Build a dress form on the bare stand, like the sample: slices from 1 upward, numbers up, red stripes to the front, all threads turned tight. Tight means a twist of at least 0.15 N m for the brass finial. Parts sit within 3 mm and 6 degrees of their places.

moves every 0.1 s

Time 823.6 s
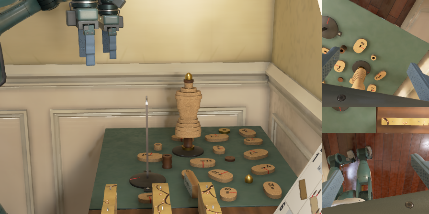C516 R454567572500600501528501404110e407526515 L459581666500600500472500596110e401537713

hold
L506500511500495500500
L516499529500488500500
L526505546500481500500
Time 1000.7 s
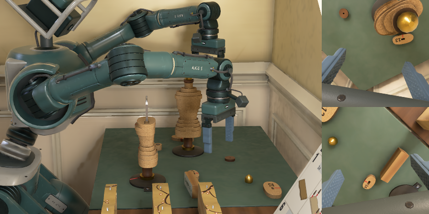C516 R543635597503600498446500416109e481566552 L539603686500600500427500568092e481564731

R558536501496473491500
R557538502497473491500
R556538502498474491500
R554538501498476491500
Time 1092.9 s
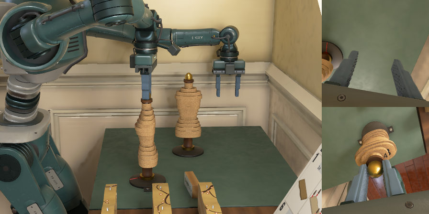C516 R489602615499600501476500403024e474530544 L559625707499600500600501502055e485574721

R500500500500562500500
R500500500500562501500e498490503
R500500500500563501500
R500500500500559500500
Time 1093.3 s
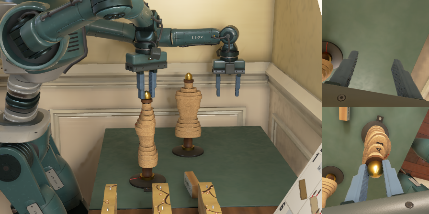C516 R489602615498600501410499457024e473527545 L559625707499600500600501502055e485574721

R500500500499538500500
hold
hold
R500500500500500500500
hold
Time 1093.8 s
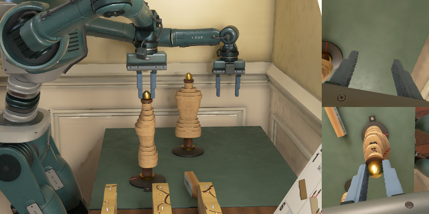C516 R489602615499600501401499489024e473526545 L559625707499600500600501502055e485574721

R500500500500500500510
R500500500500499500508
R500500500500495500500
R500500500500477500500e500501500
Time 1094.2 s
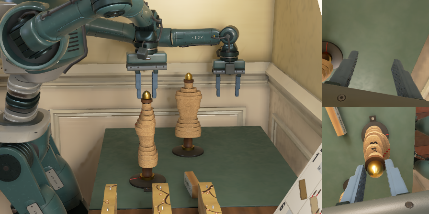C516 R489602615499600501401499483032e473526545 L559625707499600500600501502055e485574721

R500500500500457500500
R500500500500446500500
R500500500500443500500e502508497
R500500500500442500500
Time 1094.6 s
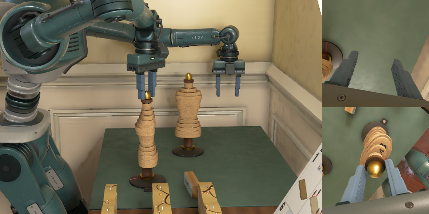C516 R489602615499600500433499426032e474528545 L559625707499600500600501502055e485574721

R500500500500442500500
R500500500500442500500e501505497
R500500500500442500500
R500500500500442500500
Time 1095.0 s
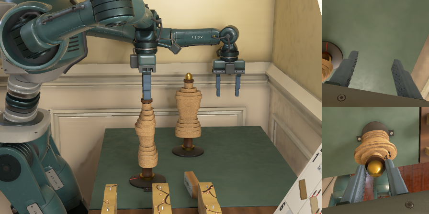C516 R489602615499600500520500402032e474531544 L559625707499600500600501502055e485574721

R500500500500442501500
R500500500500443500500e501505499
R500500500500443500500
R500500500500442500500
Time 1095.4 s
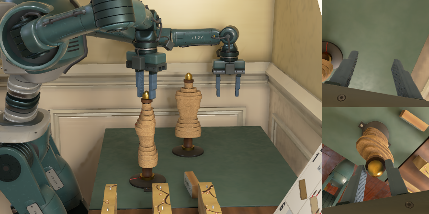C516 R489602615499600500585501448032e475534543 L559625707499600500600501502055e485574721

R500500500500442500500e501505499
R500500500500442500500
R500500500500442500500
R500500500500442500500e501505500
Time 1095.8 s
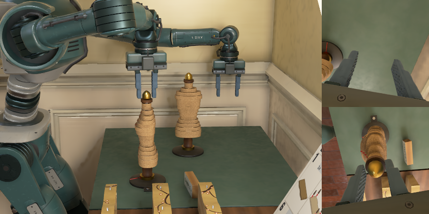C516 R489602615499600500598501517032e475537543 L559625707499600500600501502055e485574721

R500500500500442500500
R500500500500443500500
R500500500500443500500e500504498
R500500500500442500500
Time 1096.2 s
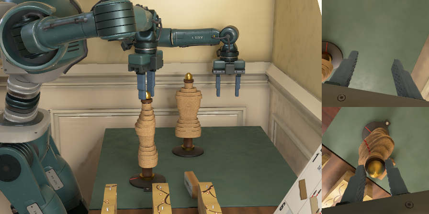C516 R489602615499600500554500584032e476539542 L559625707499600500600501502055e485574721

R500500500501442500500
R500500500501442500500e499503498
R500500500500443500500
R500500500500442500500
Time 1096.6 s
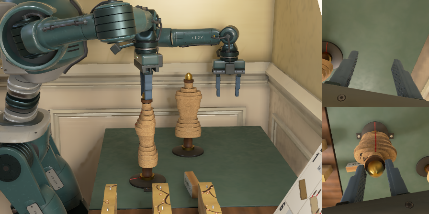C516 R489602615499600501474499597032e476540542 L559625707499600500600501502055e485574721

R500501500500442500500
R500500500500442500500e501504500
R500500500500446500485
R500500500500465500500
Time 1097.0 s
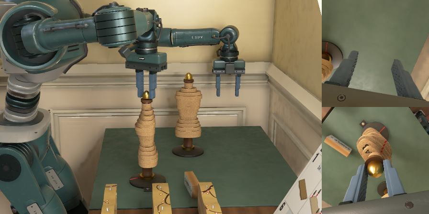C516 R489602615499600501409499542025e476543542 L559625707499600500600501502055e485574721

R500501500500486500500
hold
R500500500500504500500
R500500500500525500500
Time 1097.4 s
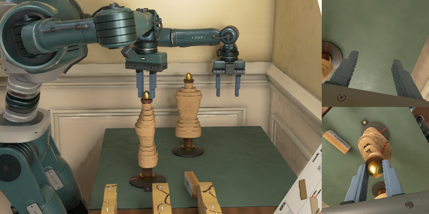C516 R489602615499600501409499542024e476543541 L559625707499600500600501502055e485574721

R500500500500548500504e499494501
R500500500500560500500
R500500500500562500500
R500500500500561500500e499494501
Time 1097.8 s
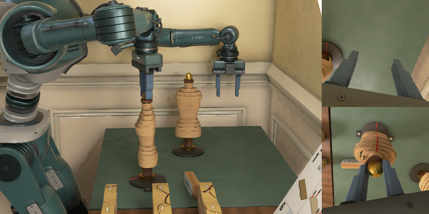C516 R489602615499600501470499595024e476542542 L559625707499600500600501502055e485574721

R500500500500562500500
R500500500500563500500
R500500500500562500500e500494502
R500500500500562500500
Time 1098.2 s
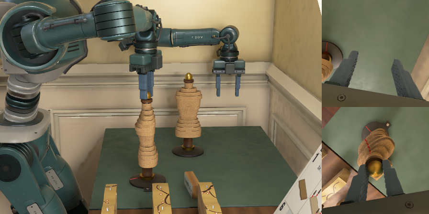C516 R489602615499600501555500583024e475539542 L559625707499600500600501502055e485574721

R500500500500562500500e499493501
R500500500500562500500
R500500500500562500500e499493502
R500500500500562500500
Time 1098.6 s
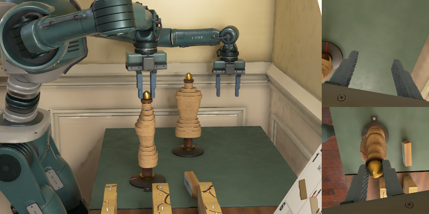C516 R489602615500600500600500510024e475537543 L559625707499600500600501502055e485574721

R500500500500562500500
R500500500500562501500e499493502
R500500500500562501500
R500500500500562500500
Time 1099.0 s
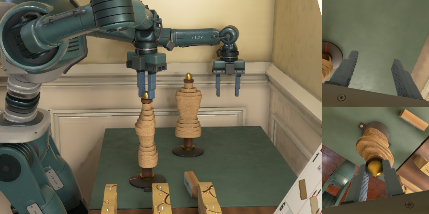C516 R489602615499600500571501429024e475534543 L559625707499600500600501502055e485574721

R500500500500562500500e499493502
R500500500500562500500
R500500500500563500500e498492502
R500500500500562500500
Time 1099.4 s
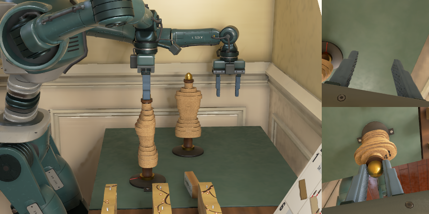C516 R489602615499600501489500401024e474531544 L559625707499600500600501502055e485574721

R500500500500562500500e498491502
R500500500500562500500
R500500500500562501500
R500500500500562501500e497490503
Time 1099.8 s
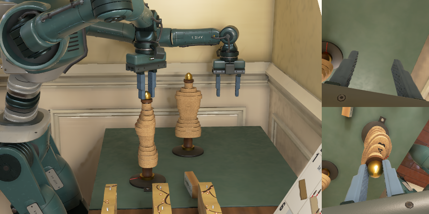C516 R489603615499600501423500436024e474528544 L559625707499600500600501502055e485574721

R500500500500559500500
R500500500499538500500
hold
hold
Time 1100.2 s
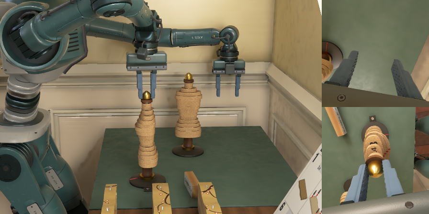C516 R489603615499600501401499487024e473525546 L559625707499600500600501502055e485574721

R500500500500500500500
hold
R500500500500500500510
R500500500500499500508
R500500500500494500500
R500500500500476500500
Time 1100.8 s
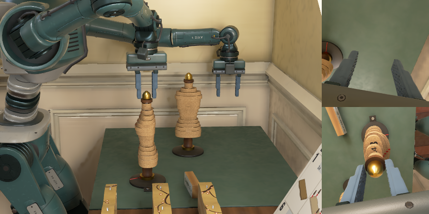C516 R489603615499600501401499486032e473526545 L559625707499600500600501502055e485574721

R500500500500456500500
R500500500500445500500e502507498
R500500500500442500500
R500500500500441500500
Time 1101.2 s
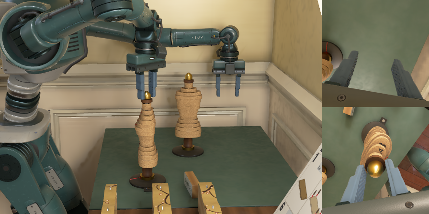C516 R489602615499600500435499424032e474529545 L559625707499600500600501502055e485574721

R500500500500441500500e502507499
R500500500500441500500
R500500500500441500500
R500500500500441500500e501506498
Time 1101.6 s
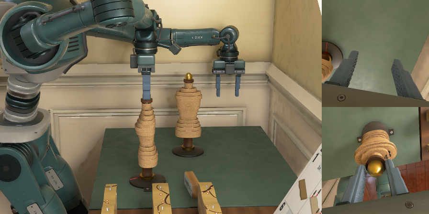C516 R489602615499600500514500401032e475532544 L559625707499600500600501502055e485574721

R500500500500441500500
R500500500500441500500
R500500500500441500500e501505499
R500500500500441500500
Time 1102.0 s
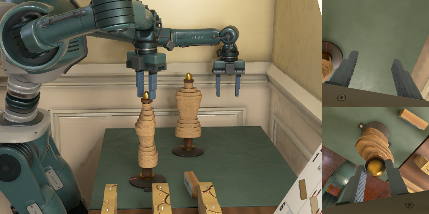C516 R489602615499600500583501445032e475535543 L559625707499600500600501502055e485574721

R500500500500445500485
R500500500500464500500
hold
R500500500
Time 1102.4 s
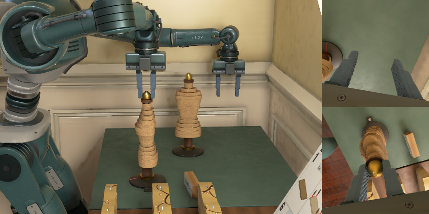C516 R489602615499600500600501495024e475537543 L559625707499600500600501502055e485574721

hold
R500500500500500500500
R500500500500500500504
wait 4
R500500500500520500500e499495501
R500500500500541500500
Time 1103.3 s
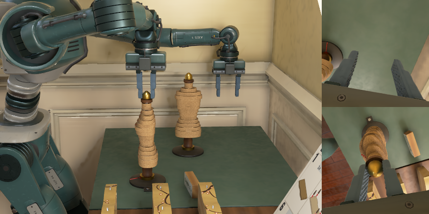C516 R489602615499600500599501485024e475536543 L559625707499600500600501502055e485574721

R500500500500550500500
R500500500500550500500e499494502
R500500500500551500500
R500500500500551500500
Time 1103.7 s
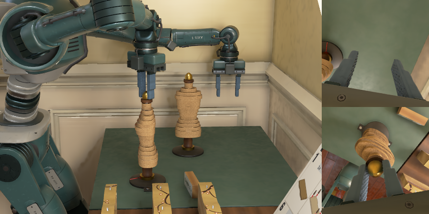C516 R489602615499600500564501423024e475534543 L559625707499600500600501502055e485574721

R500500500500551500500e499493502
R500500500500549500500
R500500500500539500500
R500500500500528501500
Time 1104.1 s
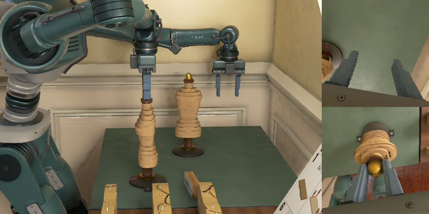C516 R489602615499600500503500400024e474531544 L559625707499600500600501502055e485574721

R500500500500522501500
R500500500500521500500
R500500500500521500500e499495501
R500500500500520500500
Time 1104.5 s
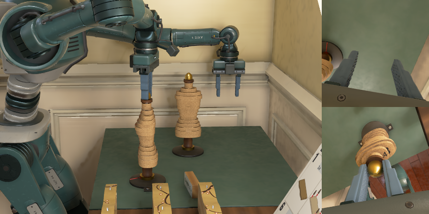C516 R489602615498600501472500404024e474531544 L559625707499600500600501502055e485574721

R500500500500520500500
R500500500500520500500
R500500500500497500500
hold
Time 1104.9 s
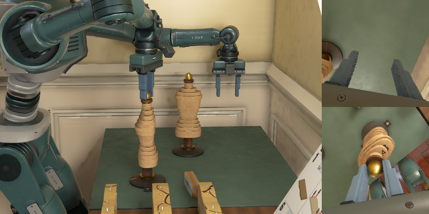C516 R489602615498600501456500410024e474530544 L559625707499600500600501502055e485574721

hold
R500500500500500500500
hold
R500500500500501500490
R500500500500504500500
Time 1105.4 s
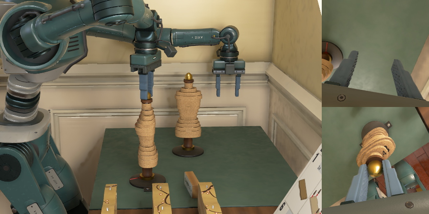C516 R489602615498600501461500408024e474530544 L559625707499600500600501502055e485574721

R500500500500507500500
R500500500500506500500
hold
hold
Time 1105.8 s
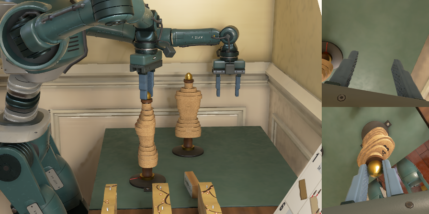C516 R489602615498600501455500411024e474530544 L559625707499600500600501502055e485574721

R500500500500504500500
R500500500500507500500
R500500500500506500500
hold
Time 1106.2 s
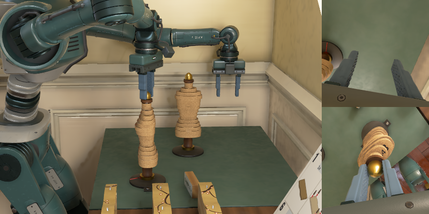C516 R489602615498600501450500413024e474530544 L559625707499600500600501502055e485574721

hold
R500500500500507500500
R500500500500511500500e499496501
R500500500500509500500
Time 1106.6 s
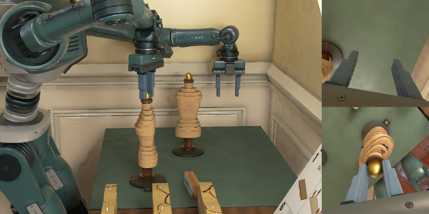C516 R489602615498600501443500418024e474530544 L559625707499600500600501502055e485574721

hold
hold
R500500500500506500500
R500500500500511500500
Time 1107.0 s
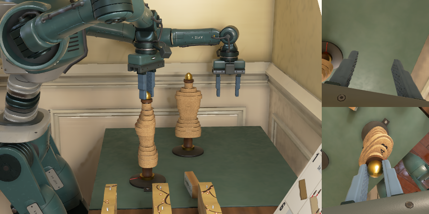C516 R489602615498600501439500421024e474529544 L559625707499600500600501502055e485574721

R500500500500509500500
hold
hold
R500500500500501500522
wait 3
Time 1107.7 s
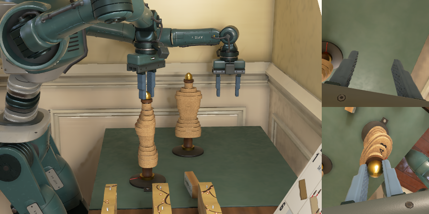C516 R489602615498600501433500426024e474529544 L559625707499600500600501502055e485574721

hold
hold
hold
hold
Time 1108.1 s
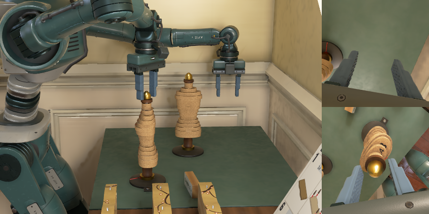C516 R489602615498600501433500426046e474529544 L559625707499600500600501502055e485574721

R500498500
R500491500
R501483499
R505477494
